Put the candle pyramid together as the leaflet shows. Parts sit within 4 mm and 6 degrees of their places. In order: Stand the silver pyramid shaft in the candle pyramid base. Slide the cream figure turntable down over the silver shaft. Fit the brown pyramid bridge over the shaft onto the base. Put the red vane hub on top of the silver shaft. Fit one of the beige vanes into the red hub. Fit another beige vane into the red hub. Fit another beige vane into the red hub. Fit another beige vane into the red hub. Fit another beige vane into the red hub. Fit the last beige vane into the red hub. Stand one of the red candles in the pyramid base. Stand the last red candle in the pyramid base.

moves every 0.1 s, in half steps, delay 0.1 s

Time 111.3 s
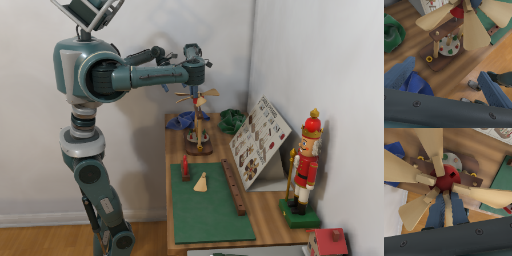C523 R503628633506600503559499419013e501577557 L482628670547573451428500431110e387614713

R499478498
R498458497500500500509
R493456488501498502500e500472487
R487466474502494503500
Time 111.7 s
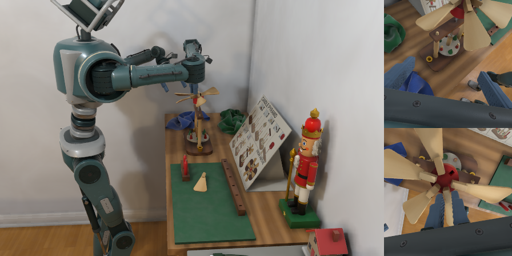C523 R502622633506600503559499419019e501575556 L482628670547573451428500431110e387614713

R482480451507488502500
R477498429509484505500
R483522417511480507500
R492540412512478509500
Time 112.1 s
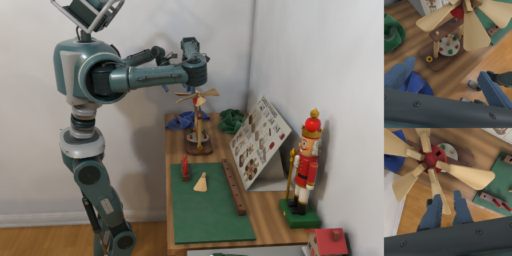C523 R498619620503600509566505425022e503574544 L482627670547573451428500431110e388615713

R497554413512478509500
R503560416512478509500
R507564418510476510500
R510566419509476511500e463530404
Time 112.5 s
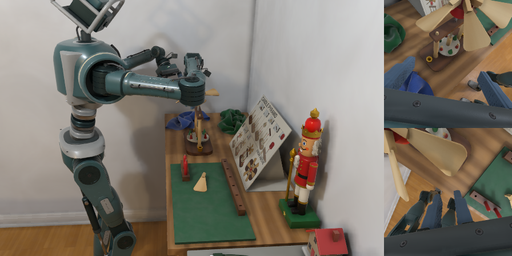C523 R498631601494598519578517439022e500583519 L482627670547573451428500431110e388615713

R512568422509478511500e460522417
R515570422510478510500e458516424
R516570424509478511500e460516437
R519568424509478511500
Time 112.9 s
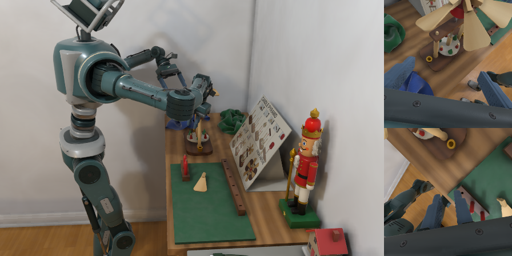C523 R500647584481595524585528455022e492589500 L482628670547573451428500431110e387614713

R521566427509478511500
R524566427507476512500
R530568428507476512500
R533570428507478512500
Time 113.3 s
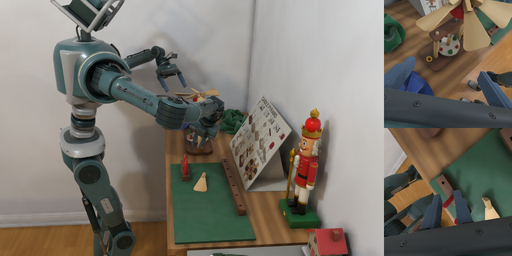C523 R505661567467591526587540472022e485592492 L482627670547573451428500431110e387614713

R535566432506478511500
R536560439506478511500
R530550451505482509500
R521534465502488506500
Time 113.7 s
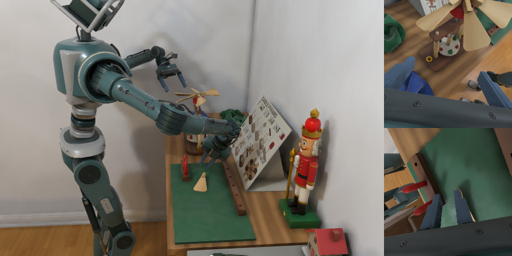C523 R512675553454585525586550489022e485598494 L482628670547573451428500431110e387614713

R512516483
R503504495
hold
hold
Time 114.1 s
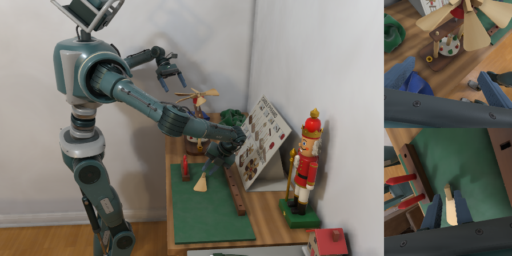C523 R514679550452584524585551492022e486601496 L482628670547573451428500431110e387614713

R496512501
R490522503500500497500
R488520504
R492514503
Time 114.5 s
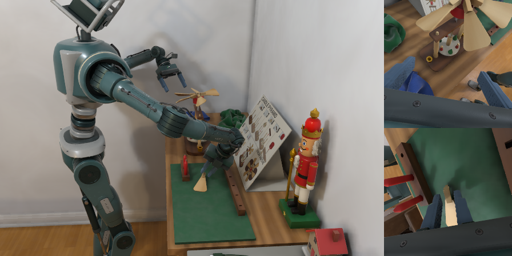C523 R513682550453585524586550492022e486601496 L482628670547573451428500431110e387614713

R494514505
R494514505
R495508504
R497504502
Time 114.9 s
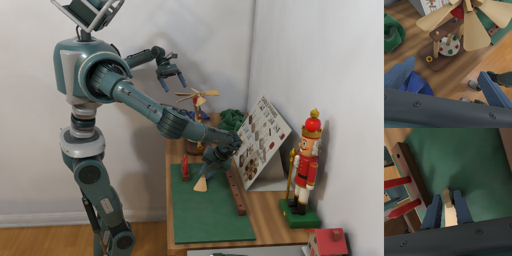C523 R512684551453585524586550492022e486603496 L482628670547573451428500431110e387614713

hold
hold
R500500500500500500478
hold
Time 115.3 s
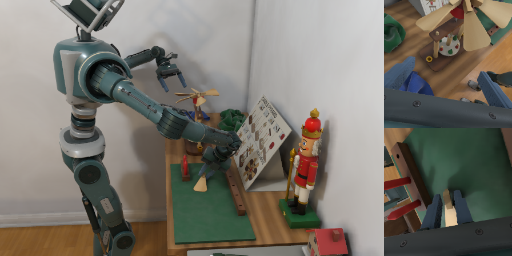C523 R511685551453585524586550492021e486603497 L482628670547573451428500431110e387614713

hold
hold
hold
hold
R500482500e501486494
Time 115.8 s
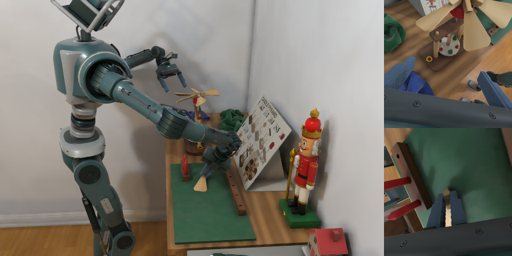C523 R511685551453585524586550492010e486603497 L482628670547573451428500431110e387614713

R501460502500498500500e499476488
R500446510499494498500e501478492
R499440524499488496500e506478498
R500432538499482493500
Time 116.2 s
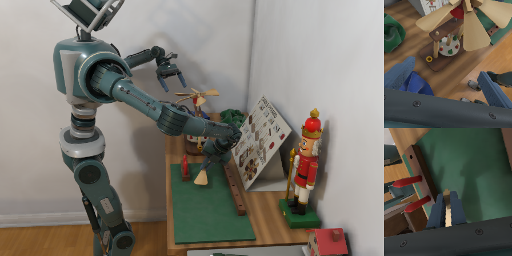C523 R511676553453586522587549495010e486599495 L482628670547573451428500431110e387614713

R502426547498478491500
R502424554500474490500
R502424557500472490500
R500424561501472489500
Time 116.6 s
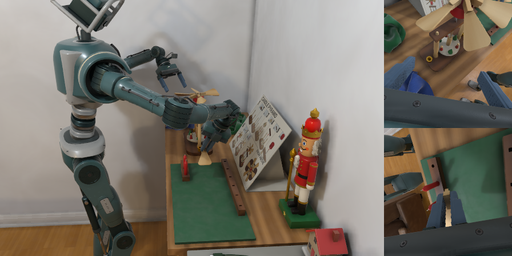C523 R512659564456589513590542511010e489595498 L482628670547573451428500431110e387614713

R501426563501472489500
R501426566501472489500e531472552
R502426567503470488500
R502426567503470488500
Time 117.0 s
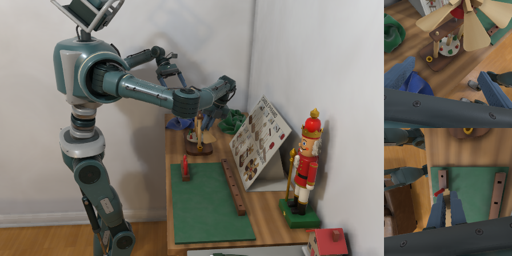C523 R512643578463593505589534531010e496590508 L482627670547573451428500431110e387614713

R502428567504472489500
R502430570504472489500
R502432570504470489500
R501436573507468489500
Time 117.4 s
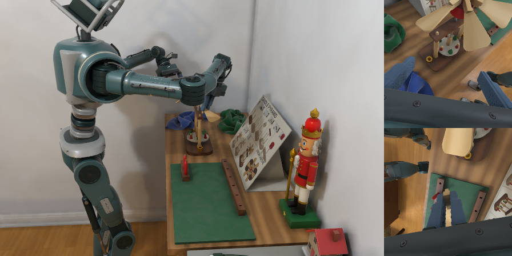C523 R513627593471596500582525552010e501584522 L482628670547573451428500431110e387614713

R501444576509468488500e509466569
R502454577509468488500e505468570
R502468577510468490500e500476568
R501484578510470490500
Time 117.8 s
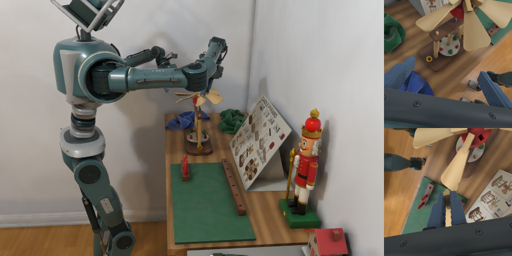C523 R514615610478598500568515572010e503577538 L482628670547573451428500431110e387614713

R501498578510470490500
R502518577511470491500
R501534573511472494500
R501536556509478495500
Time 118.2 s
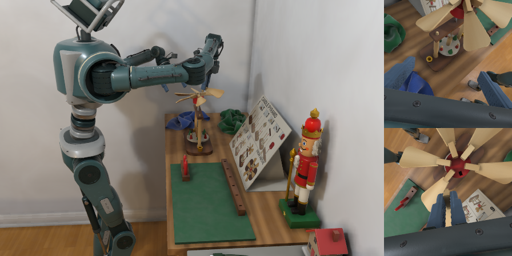C523 R514617627484599503550505587010e502575553 L482627670547573451428500431110e388614713

R501532537506484495500
R501518517503492498500
hold
R500500500
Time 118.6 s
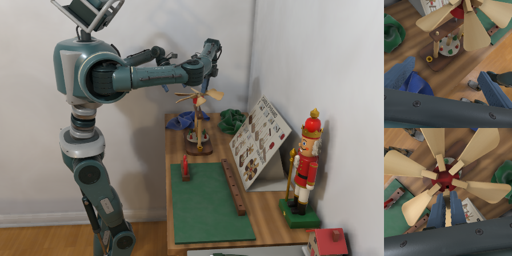C523 R514622634485599505541501591010e501578560 L482628670547573451428500431110e388614713

hold
R500500500499500498500
R498500501495500494500
R495500504494498489500
R497504502497498492500
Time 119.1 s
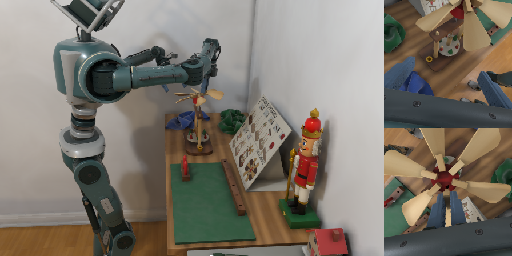C523 R514622635489599503541502591010e500578561 L482628670547573451428500431110e388614713

R498508501
R500510500
R502510499
R500510500
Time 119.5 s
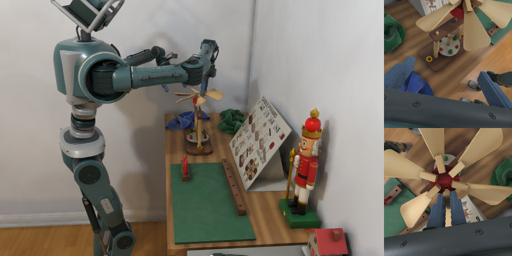C523 R513624635491600502540502592010e500578561 L482628670547573451428500431110e388614713

R500512500
R500514500499502498500
R500516497499502496500
R500512497
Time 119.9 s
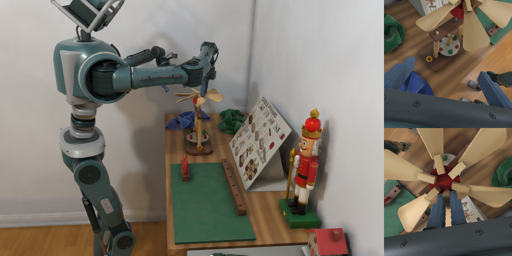C523 R513627635492600502541502591010e500580561 L482628670547573451428500431110e388614713

R502506499
hold
hold
hold
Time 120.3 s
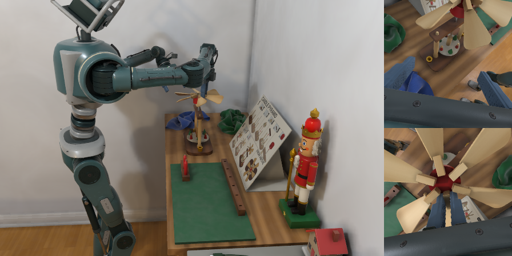C523 R513628634493600502541501591010e501580561 L482628670547573451428500431110e388614713

R500500500500500500510
R500500500500500500503
hold
hold
hold
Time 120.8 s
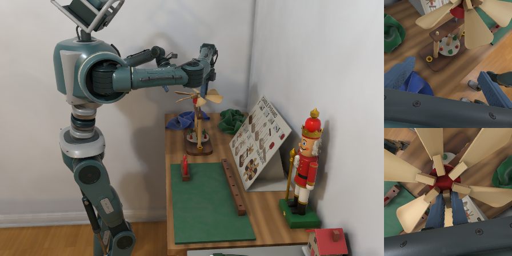C523 R513628634493600502541501591013e501580561 L482628670547573451428500431110e388614713

hold
hold
R502478499e500482500
R502458496500502500515
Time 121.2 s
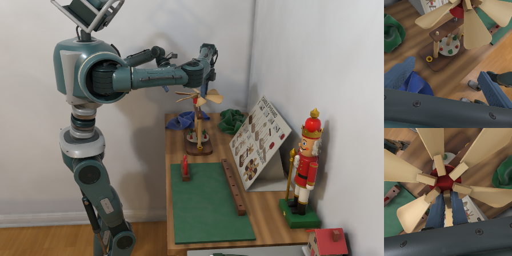C523 R513628634493600502541501591013e501580561 L482628670547573451428500431110e388614713

R500454487501506502500
R493464472501512504500
R486476447503524508500
R476490425506536511500
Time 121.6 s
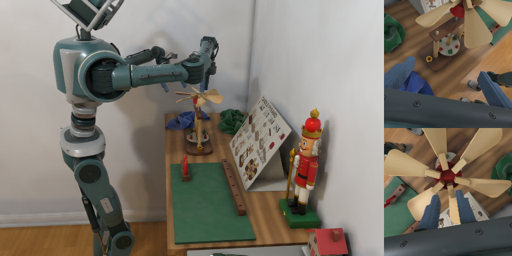C523 R513619631492600503545501589028e501576557 L482628670547573451428500431110e387614712

R471508411510544513500e510522383
R470520407511548514500e499522373
R470530407511550514500
R470534407513550513500
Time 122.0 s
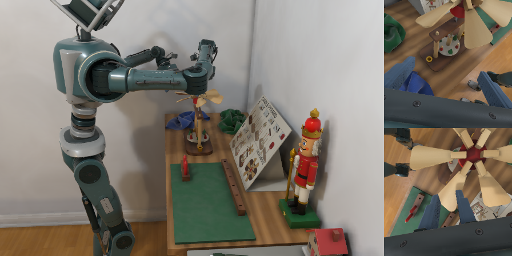C523 R507620613486598513571500571028e503580533 L482628670547573451428500431110e387614713

R471536408513550510500
R472538410515548509500
R475542413516548508500
R479546415515550506500
